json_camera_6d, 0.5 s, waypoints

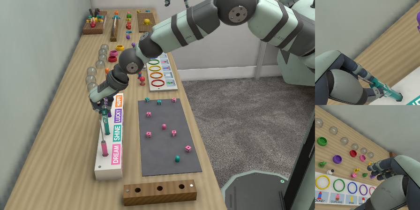R 85 -435 1167, 1 84 54, -89 -24 39, 81, tips 13 -10 103, 18 89 104, 3 90 105, -11 90 102. L -169 17 834, -1 76 65, 99 -10 13, 5, tips 13 -26 105, 14 -48 106, 5 -38 54, -9 -36 48. Base. Camera 600, -1 -84 -54
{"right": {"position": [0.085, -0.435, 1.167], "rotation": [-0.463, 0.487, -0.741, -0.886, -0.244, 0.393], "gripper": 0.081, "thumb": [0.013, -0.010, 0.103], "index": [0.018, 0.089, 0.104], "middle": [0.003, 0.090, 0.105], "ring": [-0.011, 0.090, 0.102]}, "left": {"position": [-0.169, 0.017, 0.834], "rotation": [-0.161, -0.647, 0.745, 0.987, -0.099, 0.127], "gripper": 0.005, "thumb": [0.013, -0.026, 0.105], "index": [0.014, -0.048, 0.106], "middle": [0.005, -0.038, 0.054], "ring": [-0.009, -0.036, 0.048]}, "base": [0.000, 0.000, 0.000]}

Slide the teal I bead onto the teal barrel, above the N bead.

{"right": {"position": [0.085, -0.436, 1.167], "rotation": [-0.463, 0.488, -0.740, -0.886, -0.245, 0.393], "gripper": 0.081, "thumb": [0.013, -0.010, 0.103], "index": [0.018, 0.089, 0.104], "middle": [0.003, 0.090, 0.105], "ring": [-0.011, 0.090, 0.102]}, "left": {"position": [-0.169, 0.019, 0.836], "rotation": [-0.155, -0.648, 0.745, 0.988, -0.096, 0.122], "gripper": 0.007, "thumb": [0.013, -0.024, 0.105], "index": [0.013, -0.050, 0.106], "middle": [0.005, -0.038, 0.054], "ring": [-0.008, -0.035, 0.048]}, "base": [0.000, 0.000, -0.001]}
